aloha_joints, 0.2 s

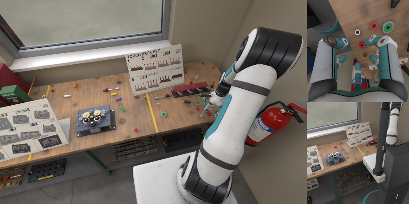R joints 40 33 112 1 35 32, 438 -311 947, 0 1 -100, 29 -96 -1, 70, tips 0 -43 147, 40 -13 146, 25 35 146, -25 35 146, -41 -13 147. Torso joints 764. Base. Camera 14 168 1703, 59 -14 -80, -23 -97 0
[0.694, 0.573, 1.953, 0.019, 0.618, 0.564, 0.44, 0.000, -0.043, 0.147, 0.040, -0.013, 0.146, 0.025, 0.035, 0.146, -0.025, 0.035, 0.146, -0.041, -0.013, 0.147, 0.764, 0.000, 0.000, 0.000]

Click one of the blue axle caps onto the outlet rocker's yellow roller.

[0.747, 0.636, 1.883, 0.006, 0.621, 0.514, 0.44, 0.000, -0.043, 0.146, 0.040, -0.013, 0.146, 0.025, 0.034, 0.146, -0.024, 0.034, 0.146, -0.041, -0.013, 0.147, 0.764, 0.000, 0.000, 0.000]
